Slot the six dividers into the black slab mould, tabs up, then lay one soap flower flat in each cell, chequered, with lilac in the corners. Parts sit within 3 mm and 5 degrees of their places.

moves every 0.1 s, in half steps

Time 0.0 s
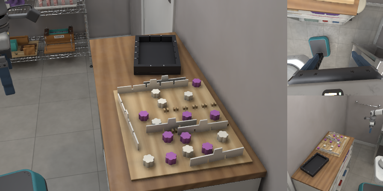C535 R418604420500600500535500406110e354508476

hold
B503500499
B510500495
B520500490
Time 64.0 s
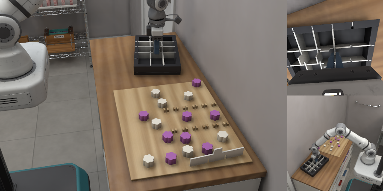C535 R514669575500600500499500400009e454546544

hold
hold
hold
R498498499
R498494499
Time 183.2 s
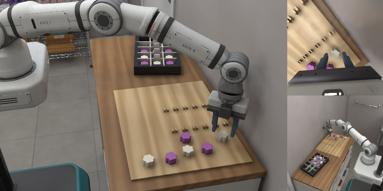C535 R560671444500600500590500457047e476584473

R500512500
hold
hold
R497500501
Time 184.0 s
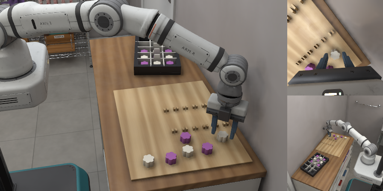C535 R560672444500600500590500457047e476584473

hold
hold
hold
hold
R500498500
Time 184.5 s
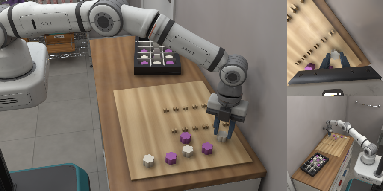C535 R560672444500600500590500457031e476585473

R500494500500502500496
R500488500
R500474500
R499456502
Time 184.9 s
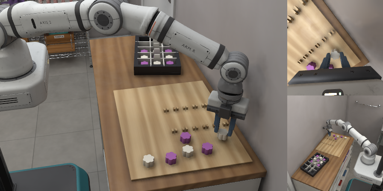C535 R560669444500600500590500456031e476583473

R496432519498502499500
R492420539498504499500
R484432569498506499500
R478458591498506499500
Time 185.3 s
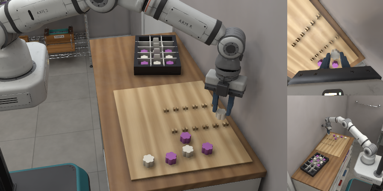C535 R558655454501600499589499454031e473569478

R477482606498506499500
R475492610498508499500
R475498610498508499500
R475498610499508497500
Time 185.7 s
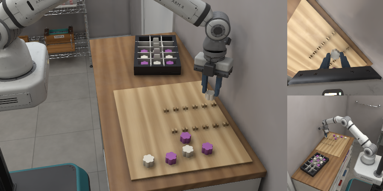C535 R554654474502600497586497450031e469556490

R476500611499508497500
R475500610499508497500
R475500610500506500500
R475498610500506500500
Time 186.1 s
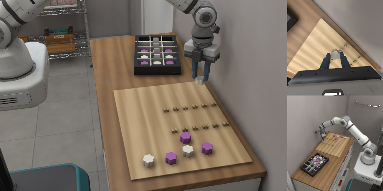C535 R549654497503600496583495445031e466548502

R476498611499508497500
R475500610499508497500
R475500610499508497500
R476498611498508499500
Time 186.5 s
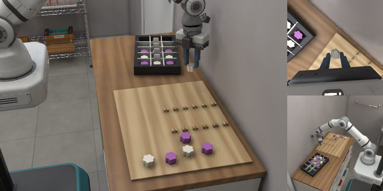C535 R543654523505600495580493440031e463545514

R476498611498506499500
R475500610499506497500
R475500610499508497500
R475500610499508497500
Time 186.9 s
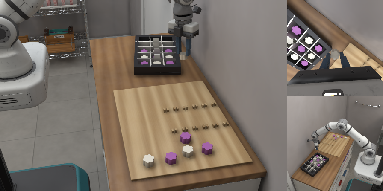C535 R538653546506600493576491436031e460544526

R476500611501508498500
R475500610501506498500
R475498610499506497500
R475500610498508499500
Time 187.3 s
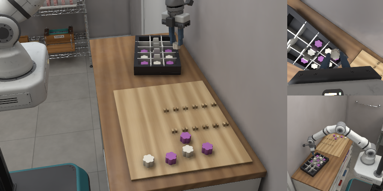C535 R534653569508599492573489432031e457546538

R476502611499508497500
R477506606499506497500
R478510596501504498500
R481514579500504500500
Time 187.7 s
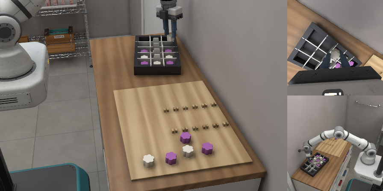C535 R529655590508599491570488429031e455552550

R490516550
R496514523
hold
hold
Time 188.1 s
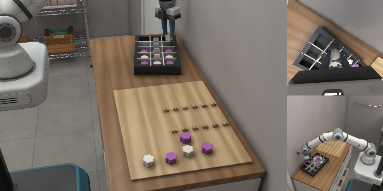C535 R528658595508599491569488429031e455556554

hold
R498500499
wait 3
R500512500
R499528497501498498500
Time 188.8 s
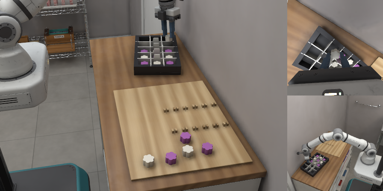C535 R528659595508599491569488429031e455556554

R499540497
R500538500
R500532500
R499524502
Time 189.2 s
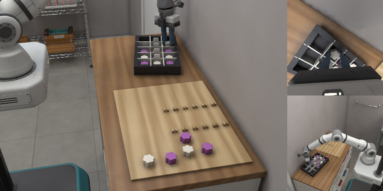C535 R528667594509599491570488429031e457559555

R495512504
R491504508502500501500
R492504507507500508500
R496508502513500514500
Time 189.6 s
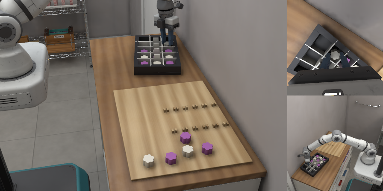C535 R527668596507599493570490429031e457560555

R500510500513500514500
R501510498509500508500
hold
hold
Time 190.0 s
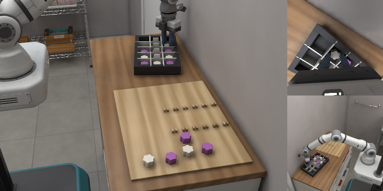C535 R527670595501600500570500429031e460562553

hold
hold
R501498498499500502510
R499498497500500500503
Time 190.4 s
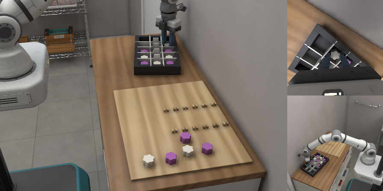C535 R527670595500600500570500429031e460562553

R500500500
R500498500500500500500
hold
hold
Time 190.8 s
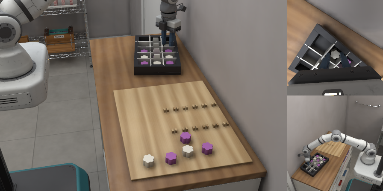C535 R527670595500600500570500429033e460562553

R500498500
hold
hold
R500498500500500500494
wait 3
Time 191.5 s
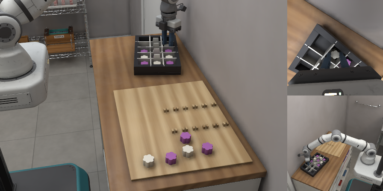C535 R527669595500600500570500428027e460562553

R498498499
R498496499
R500488500
R500478500
